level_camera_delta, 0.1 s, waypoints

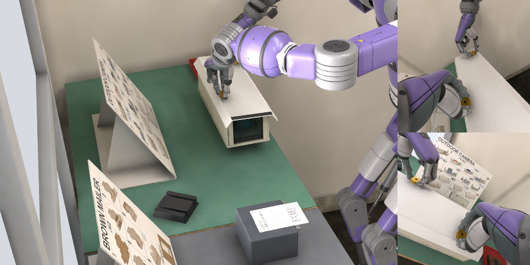R 60 834 1745, 1 100 0, -99 1 -11, 18, tips 15 29 124, 24 62 125, 6 62 125, -10 43 56. L 15 835 1539, 0 100 -1, 33 -1 -94, 17, tips 16 -29 124, 25 -61 125, 6 -61 125, -10 -42 57. Base. Camera 959, -3 53 85, 100 6 0

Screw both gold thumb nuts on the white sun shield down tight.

R500500500501551500486t503513497i499493498m500493498r500499500 L500500499500551499485t500486496i498509497m500508497r500500500 B501500500
